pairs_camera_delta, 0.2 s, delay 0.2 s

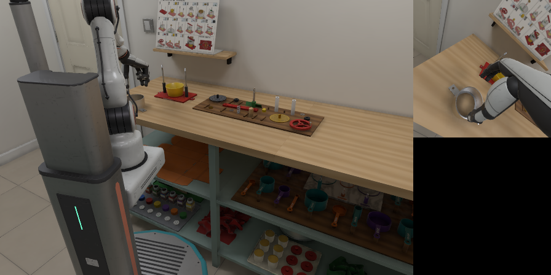R -376 -270 1626, 3 88 47, 47 -43 77, 118, tips 21 -3 177, 34 136 178, 9 136 178, -14 57 94, -30 56 84. Base. Camera 1495, -3 -88 -48

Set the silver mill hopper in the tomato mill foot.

position x=-12 y=+29 z=-6 rotation rx=-0.2 ry=+0.0 rz=-0.2 grip=+1 thumb thumb_x=+0 thumb_y=+0 thumb_z=+0 index index_x=+0 index_y=+0 index_z=+0 middle middle_x=+0 middle_y=+0 middle_z=+0 ring ring_x=+0 ring_y=+0 ring_z=+0 little little_x=+0 little_y=+0 little_z=+0
